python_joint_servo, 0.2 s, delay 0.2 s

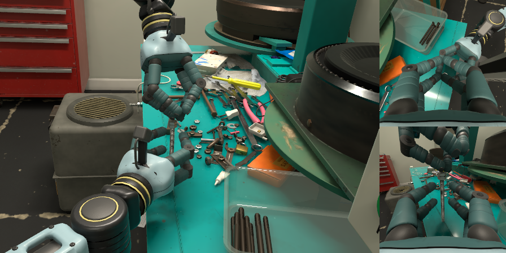R joints -13 -2 -44 100 77 -21 3, 348 201 82, 45 89 0, 89 -45 0, 22, tips 19 -19 131, 19 19 131, -19 19 131, -19 -19 131. L joints 31 97 -47 135 -65 43 -141, 357 197 147, 18 -64 -75, -97 -26 -1, 0, tips 19 8 129, 19 -8 128, -19 -8 129, -19 4 124. Torso joints 684. Camera 293 -324 398, 14 87 -47, 99 -13 6
right.servo_j([-0.231, -0.035, -0.765, 1.739, 1.335, -0.358, 0.060])
right.gripper.move(0.022)
right.move_thumb(0.019, -0.019, 0.131)
right.move_index(0.019, 0.019, 0.131)
right.move_middle(-0.019, 0.019, 0.131)
right.move_ring(-0.019, -0.019, 0.131)
left.servo_j([0.545, 1.697, -0.816, 2.363, -1.128, 0.745, -2.465])
left.gripper.move(0.000)
left.move_thumb(0.019, 0.008, 0.129)
left.move_index(0.019, -0.008, 0.128)
left.move_middle(-0.019, -0.008, 0.129)
left.move_ring(-0.019, 0.004, 0.124)
torso.move(0.684)

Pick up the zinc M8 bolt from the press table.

right.servo_j([-0.230, -0.036, -0.765, 1.739, 1.334, -0.359, 0.062])
right.gripper.move(0.012)
right.move_thumb(0.019, -0.013, 0.131)
right.move_index(0.019, 0.014, 0.131)
right.move_middle(-0.019, 0.014, 0.131)
right.move_ring(-0.019, -0.014, 0.131)
left.servo_j([0.541, 1.692, -0.819, 2.361, -1.132, 0.743, -2.466])
left.gripper.move(0.005)
left.move_thumb(0.019, 0.010, 0.129)
left.move_index(0.019, -0.011, 0.129)
left.move_middle(-0.019, -0.010, 0.130)
left.move_ring(-0.019, 0.010, 0.128)
